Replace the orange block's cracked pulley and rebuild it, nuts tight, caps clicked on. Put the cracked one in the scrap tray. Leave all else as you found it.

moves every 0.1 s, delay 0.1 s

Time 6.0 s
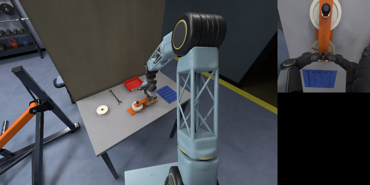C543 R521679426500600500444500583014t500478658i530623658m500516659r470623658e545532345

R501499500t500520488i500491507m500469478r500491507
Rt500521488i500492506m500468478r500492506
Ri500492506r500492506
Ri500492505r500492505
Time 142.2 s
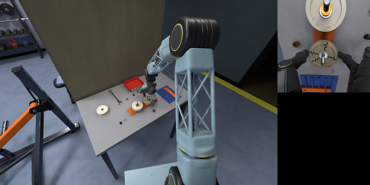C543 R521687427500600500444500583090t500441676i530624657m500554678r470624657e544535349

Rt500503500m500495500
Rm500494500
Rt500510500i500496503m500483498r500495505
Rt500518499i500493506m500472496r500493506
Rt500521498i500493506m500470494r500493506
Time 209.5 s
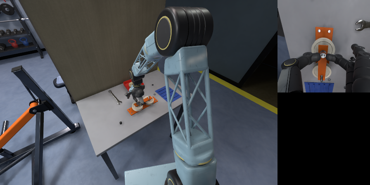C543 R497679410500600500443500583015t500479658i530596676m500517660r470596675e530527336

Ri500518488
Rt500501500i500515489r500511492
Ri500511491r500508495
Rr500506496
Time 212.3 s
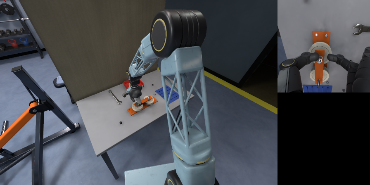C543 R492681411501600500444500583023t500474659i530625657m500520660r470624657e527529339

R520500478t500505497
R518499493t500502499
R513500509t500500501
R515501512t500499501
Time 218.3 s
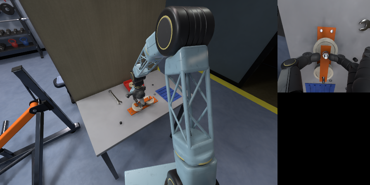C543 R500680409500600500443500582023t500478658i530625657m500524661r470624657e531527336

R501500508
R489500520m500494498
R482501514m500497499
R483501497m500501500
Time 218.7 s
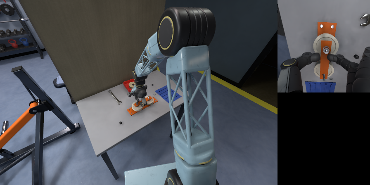C543 R501680412500600500444500583019t500478658i530625657m500519660r470624657e531528338

R483498489
R481499493m500502501
R482500502
R485500506t500503499
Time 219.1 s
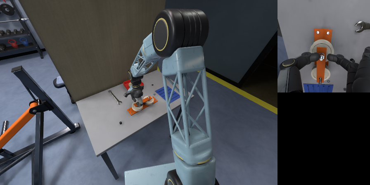C543 R494681411501600500444500583022t500475659i530625657m500520660r470624657e528529338

R495500497t500505498
R508500485t500505498
R518500489t500503499
R519499503t500501500
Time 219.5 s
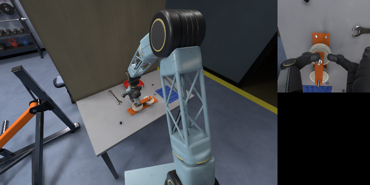C543 R492681408501600500444501583020t500477658i530625657m500520660r470624657e527528337

R513501509t500499501
hold
Rt500499500
hold
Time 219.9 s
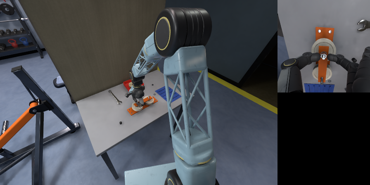C543 R497681410500600500443500583019t500478658i530625657m500520660r470624657e530528337

hold
hold
hold
R492500494
R486500489
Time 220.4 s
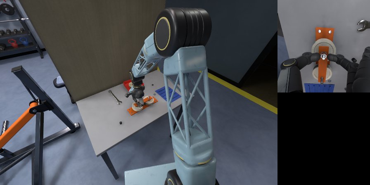C543 R497681410500600500443500583020t500477658i530625657m500520660r470624657e530528337

R492499487
R505500490
R512500499
R511500509
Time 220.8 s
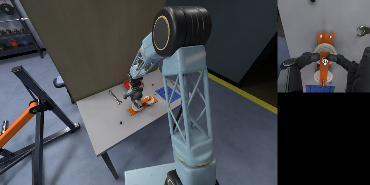C543 R495681406501600500443500583020t500477658i530625657m500520660r470624657e529526335

R513500513
R518500509m500497499
R518500500
R514500496m500496498
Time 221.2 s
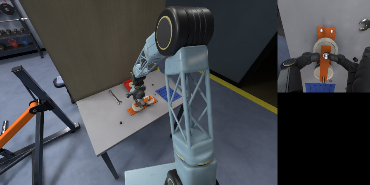C543 R500681409500600500443500582022t500477658i530625657m500523661r470624657e531527336

R506501504
R496500514m500495497
R486500510m500498499
R482500497m500500501
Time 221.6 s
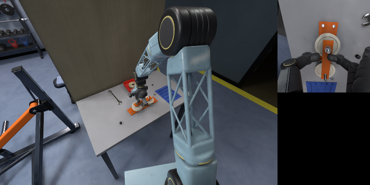C543 R503681411500600500444500583019t500477658i530625657m500520659r470624657e532528338

R487499491m500501501
hold
R500501500
hold
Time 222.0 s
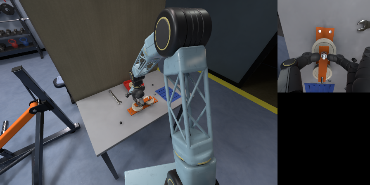C543 R498681410501600500443500583019t500477658i530625657m500520660r470624657e530528337

hold
hold
hold
R500499500500485501500
R500499500500470501500
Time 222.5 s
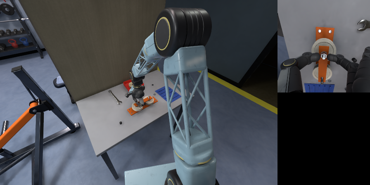C543 R498681410500600500443500583019t500477658i530625657m500520660r470624657e530528337

R501500500500462500500
R500500500500461500500
R499500500500461500500
R500499500500461500500
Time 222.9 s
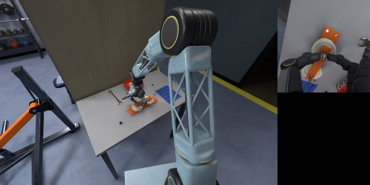C543 R498681410500600500412500547019t500477658i530625657m500520660r470624657e535528339

R500500499500460500500
R499500499499460501500e521504508
R500500500499461501500
R501500500500461500500
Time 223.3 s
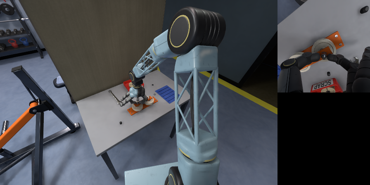C543 R498681410500600500400500491019t500477658i530625657m500520660r470624657e542529342

R500500500500460500500
R499499499500460500500
R500500500500461501500
R500500499500461501500
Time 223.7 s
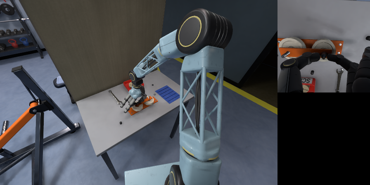C543 R498680410500600500421500439019t500477658i530625657m500520660r470624657e549531344

R500500500500461500500
R500500500500461500500
R500500500500460500500
R500500500500460500500
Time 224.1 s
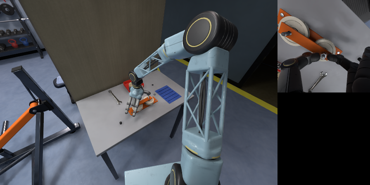C543 R498681410500600500466500406019t500477658i530625657m500520660r470624657e557534347

R500499500500461501500
R500500500499461501500
R500500500500462500500
R499500500500466500500t500502500m500499500
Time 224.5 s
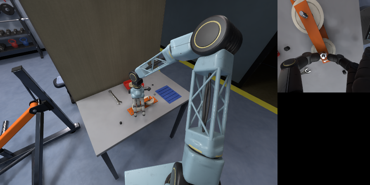C543 R498680410500600500522500402019t500477658i530625657m500520660r470624657e565538350

R499500499500479500500t500505500m500495500
R500500500500492500500
Rt500504500m500495500
Rt500503500m500495500
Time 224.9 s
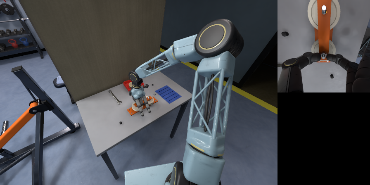C543 R497680410500600500552500415015t500480658i530625657m500518660r470624657e569540352

Rt500499500m500499500
Rt500501498i500498502m500496497r500497503
Ri500495504r500495504
R500500500t500503499i500494505m500495498r500494505
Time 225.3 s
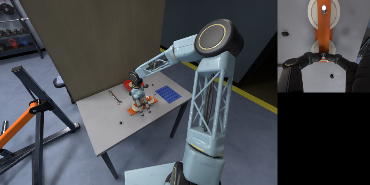C543 R498680410500600500552500415010t500482657i530624658m500515660r470623658e569540352

Ri500495504r500493506
Rt500503499i500493505m500494498r500494505
Rt500504498i500492506r500492506
Ri500492506m500493497r500492505
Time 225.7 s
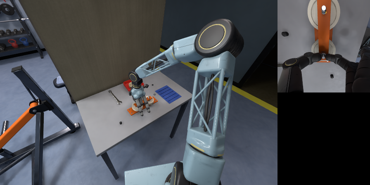C543 R498680410500600500552500415010t500482658i530618663m500515660r470617663e569540352

R500501500500503500500t500505498i500492505m500492497r500492505
R500501500500517500500i500492505m500491496r500492505
R500501500500533500500i500493504r500492505
R500501500500542500500i500492504r500492505
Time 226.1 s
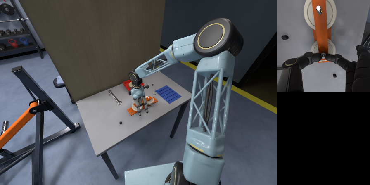C543 R497680410500600500539500408010t500482658i530606671m500515660r470606670e567539352

R499501500500543500500i500493504r500492504
R499501500500543500500t500505497i500493503r500494503
R499501500500544499500i500494503r500495502
R499501500500544499500
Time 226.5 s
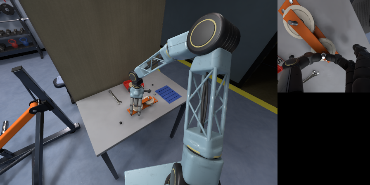C543 R497680410500600500479500402010t500482658i530598675m500515660r470598675e559535348

R500501500500543500500
R500501500500543500500
R500500500500543500500
R499500500500543499500
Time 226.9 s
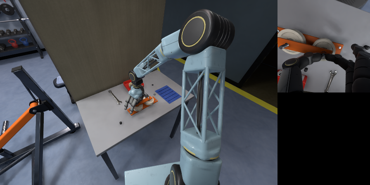C543 R497680410500600500426500433010t500481658i530595676m500514660r470596676e551532345

R499501500500543500500
R500501500500543500500
R500500500500543500500
R500500500500543499500
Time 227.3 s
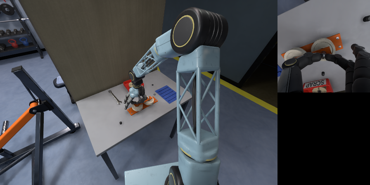C543 R497680410500600500401500488010t500481658i530595676m500514660r470596676e544530342

R500500500500543499500
R500500500500543500500
R500500500500543500500
R500500500500543500500
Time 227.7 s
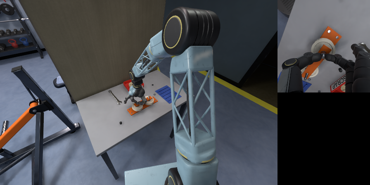C543 R497680410500600500412500548010t500481658i530595676m500514660r470596676e536529340

R500500500500540499500t500505498m500494497r500499500
R500501500500526500500t500502499m500498499
Rt500501500m500499500r500501500
Rt500500499m500500499r500501500
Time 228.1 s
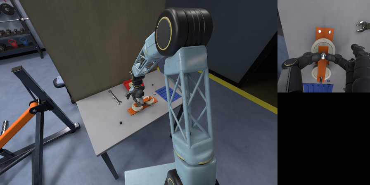C543 R497680410500600500443500582012t500480658i530595676m500515660r470595676e531528338

Rt500499499
Rm500501499
Rt500497500m500504500
Rt500495500m500505501
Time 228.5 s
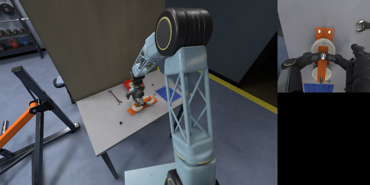C543 R497680410500600500443500582013t500479658i530595676m500515659r470596676e530528338

Rt500496500i500502499r500502499
Rt500499500i500515492r500515492
Rt500501500i500519489r500519489
Ri500519488r500519488
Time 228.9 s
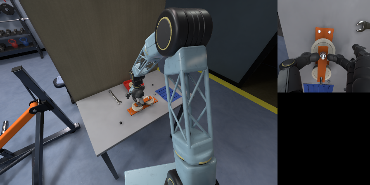C543 R497681410500600500443500582021t500476658i530602673m500520660r470603672e530528338

Ri500516489r500515489
Ri500512491r500511492
Ri500508494r500507494
R500498500
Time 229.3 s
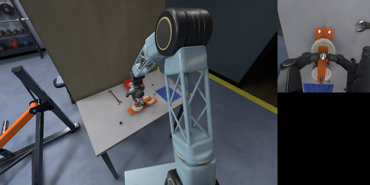C543 R497681410500600500442500582020t500477658i530622659m500520660r470623659e530528338

R500490500i500501499r500502498
R501480501i500501499r500505496
R504470504i500502498
R509467509500499500500r500503497
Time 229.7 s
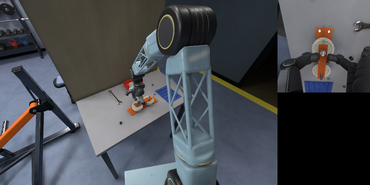C543 R497675410500600500442500582020t500477658i530623659m500520660r470623658e531526335

R521478522500498500500
R534493535500496500500i500503497
R541506543499495500500
R543511543500495500500
